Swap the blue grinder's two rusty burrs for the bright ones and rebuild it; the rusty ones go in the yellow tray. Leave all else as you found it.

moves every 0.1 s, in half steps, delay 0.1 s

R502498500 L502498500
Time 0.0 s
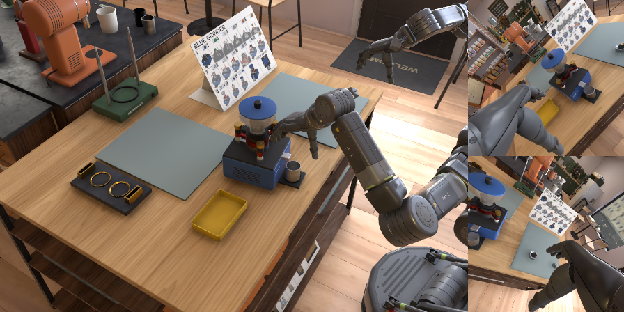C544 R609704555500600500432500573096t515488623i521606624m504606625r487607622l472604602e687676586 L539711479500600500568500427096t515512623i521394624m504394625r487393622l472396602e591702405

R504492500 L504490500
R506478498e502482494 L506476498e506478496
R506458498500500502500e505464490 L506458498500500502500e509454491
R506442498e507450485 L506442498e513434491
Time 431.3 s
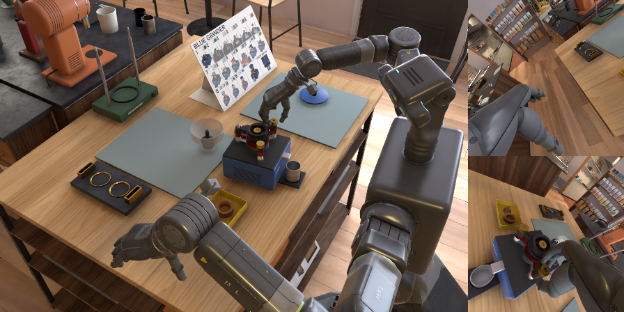C544 R531743547500600500405500468029t515525625i524569626m506569626r490540566l479539559e629691567 L457688371500600500589500454096t515512623i521394624m504394625r487393622l472396602e535672319

R500500500500398500500
R500500500498390500500
R498498500498384500500
R498500500500380500500e389498487
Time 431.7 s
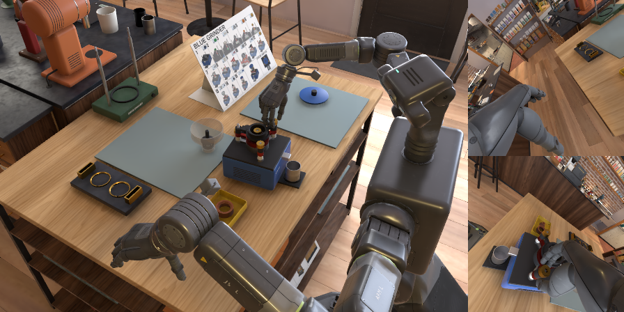C544 R531743547500600500440501420029t515525625i524569626m506569626r490540566l479539559e619693568 L457688371500600500589500454096t515512623i521394624m504394625r487393622l472396602e535672319

R500500500500378500500
R500498500500378500500
R502502500502378498500e396496467
R502500502502378498500e407482462
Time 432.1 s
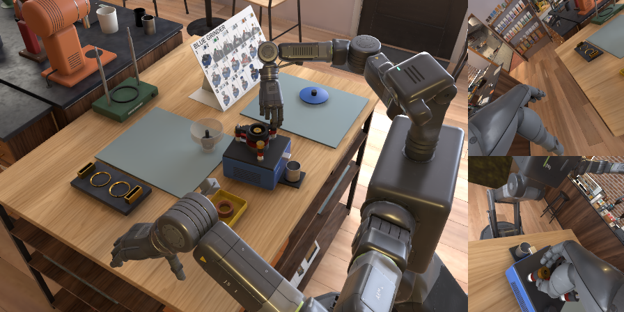C544 R531743547499600499528499404029t515525625i524569626m506569626r490540566l479539559e593693563 L456688371500600500589500454096t515512623i521394624m504394625r487393622l472396602e535672318

R502498502504378500500e419460461
R502496502502386500500e441452462
R504498502504424498500
R502496504502468498500
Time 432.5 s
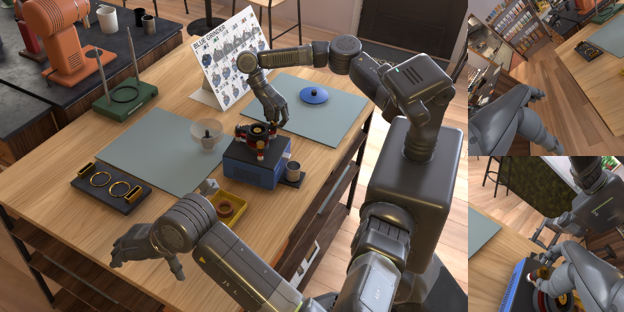C544 R531743547500600499588500452029t515525625i524569626m506569626r490540566l479539559e581687556 L456688371500600500589500454096t515512623i521394624m504394625r487393622l472396602e535672319

R502498504502494500500
hold
hold
R502498502t500506500i500494500m500494500
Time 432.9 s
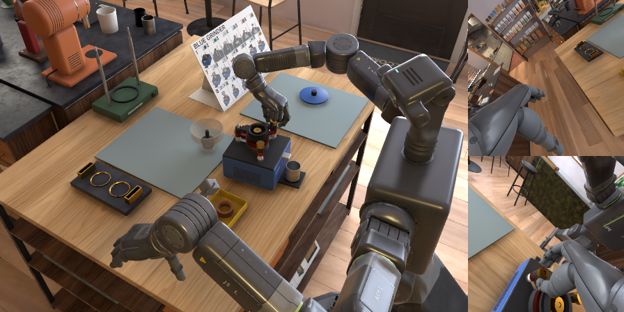C544 R531743547500600500591500458029t515525625i524569626m506569626r490540566l479539559e581686556 L456688371500600500589500454096t515512623i521394624m504394625r487393622l472396602e535672319

R502498502500502500500
R502498502500504500500t500503500i500494500m500494500
R504498502500512500500t500500499i499494500m500494500
R504500500500548500500t500506498i499498499m500498499
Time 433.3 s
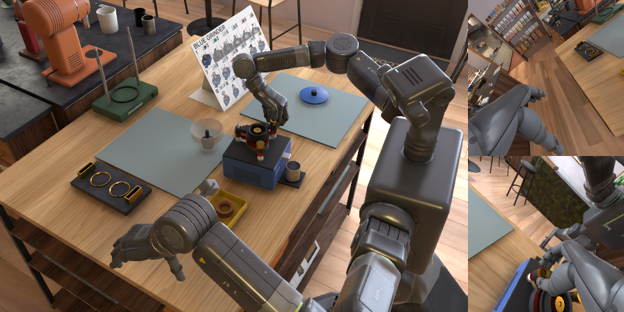C544 R530743547500600500590500457021t515527625i524563626m506563626r490540566l479539559e581686556 L456688371500600500589500454096t515512623i521394624m504394625r487393622l472396602e535672319

R504500502500588502500t501513497i499496498m500497497r500500498l500500498e540504521 Le500502500
R504500502500614502500t502515496i499496498m500497497r500500497
R504498502500620500500t504515496i499495498m500496498r500500497l501500497e580500535 Le500500500
R506498502498622500500t505515496i499494498m499494498r500500497
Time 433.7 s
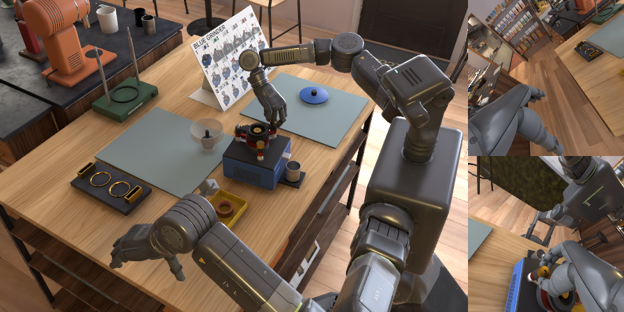C544 R530743547500600501559501419017t513529624i523561625m507562624r490540564l479539558e588687560 L456688371500600500589500454096t515512623i521394624m504394625r487393622l472396602e535673319

R506498502498622500500t505516496i499492498m499493498r500500497l501500498e608498531
R506498502498622502500r500500497l500500498
R506498502500622500500i499492497m500493497r500500497l500500498
R506498502500616500500l500500498e605494509
